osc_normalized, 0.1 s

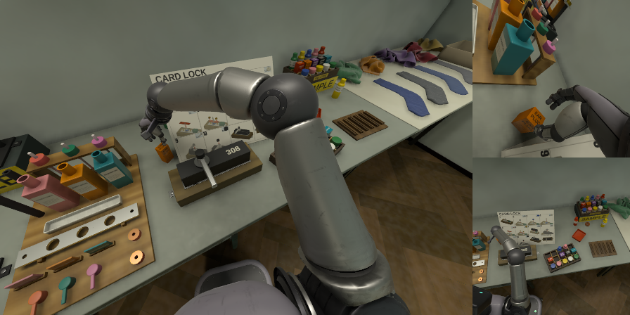R 554 158 105, 0 0 -100, 64 77 0, 40, tips 12 13 104, 20 65 105, 5 65 105, -8 34 55. Base. Head -13 52. Camera 125 -17 493, 60 -14 -78, -22 -98 0

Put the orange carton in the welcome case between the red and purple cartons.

[0.003, -0.008, -0.049, 0.000, 0.000, 0.000, 0.01, 0.000, 0.000, 0.000, 0.000, 0.000, 0.000, 0.000, 0.000, 0.000, 0.000, 0.000, 0.000, 0.000, 0.000, 0.000, 0.000, 0.000]
